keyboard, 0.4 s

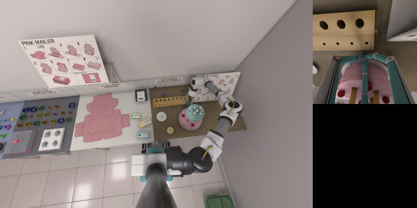R 320 1071 484, -6 96 -29, 90 -8 -43, 1, tips 0 -5 199, 4 2 199, -10 6 199. Base. Camera 1112, 0 91 42, 100 1 0

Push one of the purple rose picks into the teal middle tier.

> a30 r29 s12 k2 e8 j1 x1
